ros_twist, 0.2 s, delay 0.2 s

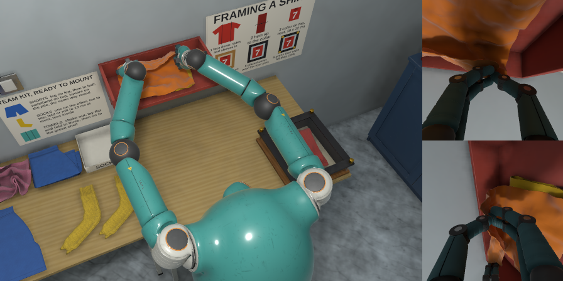R 766 -65 432, 81 2 -59, -59 0 -81, 0, tips 0 -2 141, 12 5 144, -12 5 144. L 788 143 428, 79 -1 -61, -4 100 -6, 0, tips 0 5 144, 12 -5 145, -12 -5 145. Base. Camera -374 307 1491, 53 -25 -81, -41 -91 1

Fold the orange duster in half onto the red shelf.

right_twist: {linear: {x: -0.076, y: -0.003, z: -0.056}, angular: {x: -0.02, y: 0.41, z: -0.01}}
right_gripper: {position: 0.000}
right_thumb: {thumb_x: 0.000, thumb_y: 0.000, thumb_z: 0.000}
right_index: {index_x: 0.000, index_y: 0.000, index_z: 0.000}
right_middle: {middle_x: 0.000, middle_y: 0.000, middle_z: 0.000}
left_twist: {linear: {x: -0.075, y: 0.004, z: -0.049}, angular: {x: 0.05, y: 0.48, z: 0.00}}
left_gripper: {position: 0.000}
left_thumb: {thumb_x: 0.000, thumb_y: 0.000, thumb_z: 0.000}
left_index: {index_x: 0.000, index_y: 0.000, index_z: 0.000}
left_middle: {middle_x: 0.000, middle_y: 0.000, middle_z: 0.000}
cmd_vel: {linear: {x: 0.000, y: 0.000}, angular: {z: 0.00}}
